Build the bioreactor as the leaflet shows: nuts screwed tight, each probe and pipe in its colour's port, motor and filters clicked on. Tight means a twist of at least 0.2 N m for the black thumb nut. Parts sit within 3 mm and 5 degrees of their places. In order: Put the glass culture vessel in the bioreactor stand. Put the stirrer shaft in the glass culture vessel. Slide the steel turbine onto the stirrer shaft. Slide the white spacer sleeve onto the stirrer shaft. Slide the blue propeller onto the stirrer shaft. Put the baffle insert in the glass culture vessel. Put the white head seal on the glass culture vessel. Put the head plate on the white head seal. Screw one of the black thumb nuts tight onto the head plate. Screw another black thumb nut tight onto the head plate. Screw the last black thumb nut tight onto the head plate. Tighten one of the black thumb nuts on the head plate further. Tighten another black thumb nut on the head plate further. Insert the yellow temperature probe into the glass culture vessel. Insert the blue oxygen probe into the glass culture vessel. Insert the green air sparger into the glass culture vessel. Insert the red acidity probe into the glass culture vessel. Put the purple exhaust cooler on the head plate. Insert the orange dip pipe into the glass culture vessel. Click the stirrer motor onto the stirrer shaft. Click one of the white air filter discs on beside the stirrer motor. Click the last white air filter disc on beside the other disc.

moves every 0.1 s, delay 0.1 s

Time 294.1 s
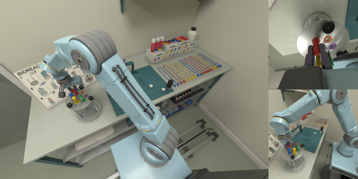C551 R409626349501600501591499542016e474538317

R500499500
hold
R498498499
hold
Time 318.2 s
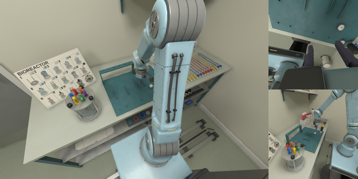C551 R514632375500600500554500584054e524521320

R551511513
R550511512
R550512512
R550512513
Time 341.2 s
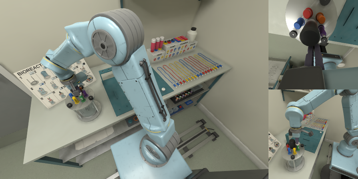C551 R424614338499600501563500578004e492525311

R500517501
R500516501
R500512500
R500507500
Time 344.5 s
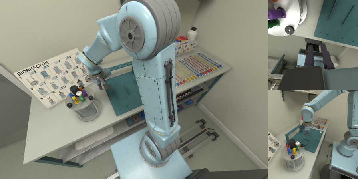C551 R457617350500600500557500582019e508519308

R548519517500497500500
R547519517500497500500
R547519517500497500500
R547519517500497500500
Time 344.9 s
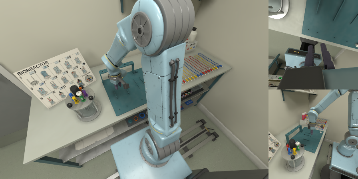C551 R478626357500600500554500584019e514519310

R547519517501497499500
R547518516501498499500
R547519516500498500500
R548519517500497500500
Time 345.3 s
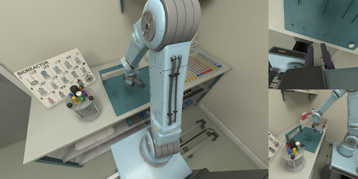C551 R498634365500600500550500586019e520520316

R548519517500497500500
R546518516500497499500
R546518517500497499500
R547519517
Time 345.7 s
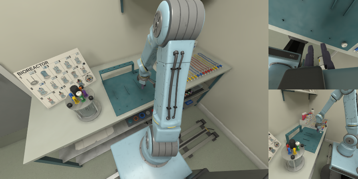C551 R519642372500600500546500589019e528524325

R547519516501498500500
R548519517501497500500
R548519517500497500500
R547519517500497500500
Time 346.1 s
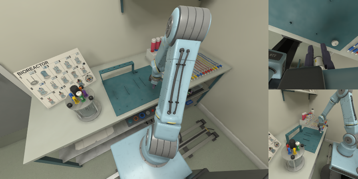C551 R540651380500600500543500590019e539529335

R547518516500497500500
R544517515500498499500
R534514512500498499500
R523509509
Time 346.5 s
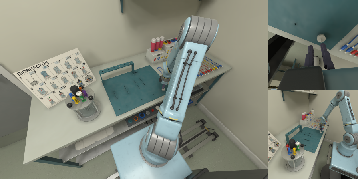C551 R559659387500600499539501592019e552538343

R512504504
hold
R500500500501500500500
hold
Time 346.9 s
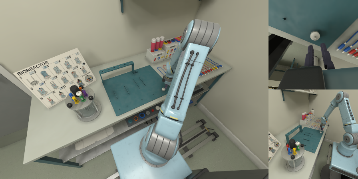C551 R564661388500600500538500592019e557541345

hold
hold
hold
R495506502
R491512504
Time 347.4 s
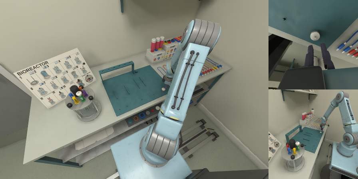C551 R563661389500600500538500592019e557540345

R493515504
R497515502
R500511503
R501506505
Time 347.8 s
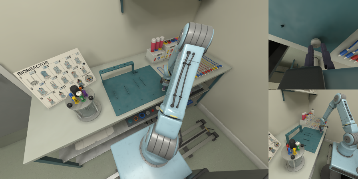C551 R561667390500600500538500592019e556544349

hold
hold
hold
R500500500500500500481
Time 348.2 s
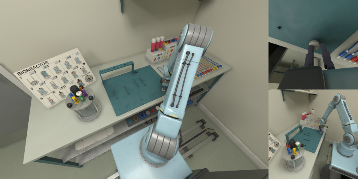C551 R561668391500600500538500592019e556546350

hold
hold
hold
hold
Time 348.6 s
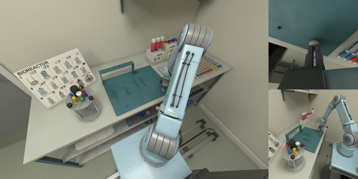C551 R561668391500600500538500592005e556546350

hold
hold
hold
R497487499
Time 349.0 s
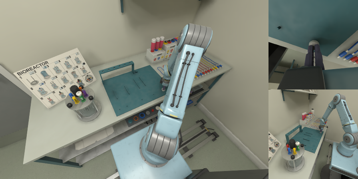C551 R561668391500600500538500592004e556546350

R492474497500499500500
R477470492500495500500
R462474489500490500500
R454477486499488500500
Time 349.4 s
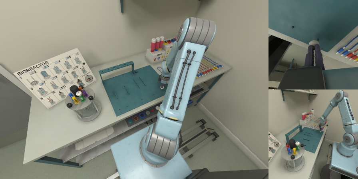C551 R554658389500600500534500594004e552539345

R451478484499488500500
R452479485500488500500
R451479485500488500500
R451479484500488500500
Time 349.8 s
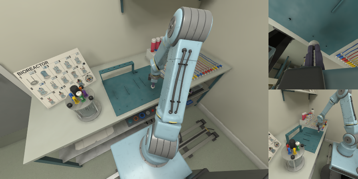C551 R533648382500600500515500599004e541531336

R451479484500488500500
R452479485499489500500
R451479485499489500500
R450479485500488501500
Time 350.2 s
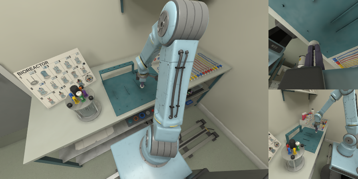C551 R512639375501600500498500600004e531525327

R451479485500488501500
R451479485500488500500
R451479484500488500500
R451479484500488500500
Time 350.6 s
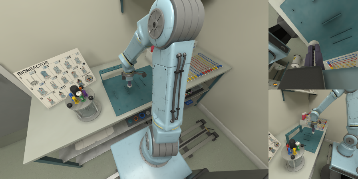C551 R491629368501600500480500598004e524521320

R451479485500488500500
R452479485500489500500
R451479484500488501500
R450479484500488501500
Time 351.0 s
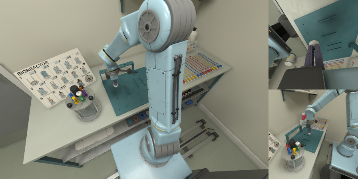C551 R469620360501600501462500593004e518520315

R451479485499489500500
R451479485499488500500
R452480485500488500500e484506508
R452479485500488500500
